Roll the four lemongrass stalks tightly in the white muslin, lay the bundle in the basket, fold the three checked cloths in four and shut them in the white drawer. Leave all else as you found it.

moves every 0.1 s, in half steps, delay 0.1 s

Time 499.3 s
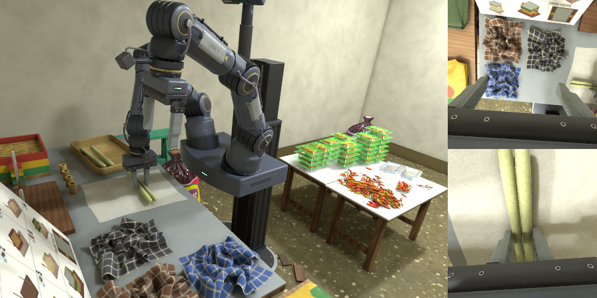C523 R433649498500600500417500444031e432540560 L469562405492599494440500580110e515536469

R502512500
hold
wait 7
R504502500500500500509
hold
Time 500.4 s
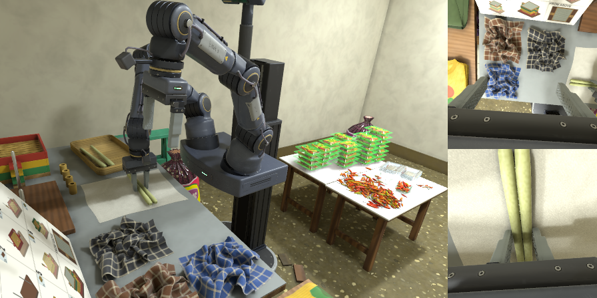C523 R433651498500600500417500444031e432541559 L469562405492599494440500580110e515536469

hold
hold
hold
hold
R502478500
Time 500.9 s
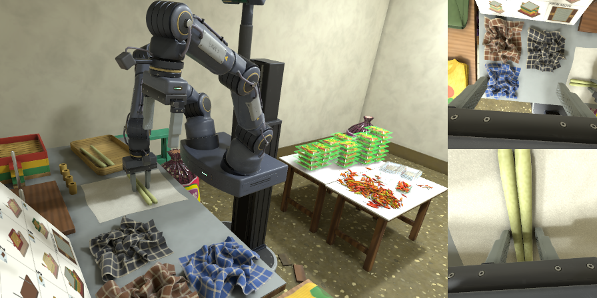C523 R433651498500600500417500444040e432541559 L469562405492599494440500580110e515536469

R502456500
R502442498
R504448500
R504466500
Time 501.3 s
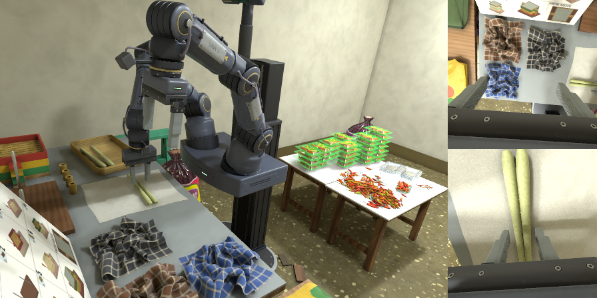C523 R433642498500600500417500444040e432538562 L469562405492599494440500580110e515536469

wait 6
R502502500
hold
hold
R496500504500508500528
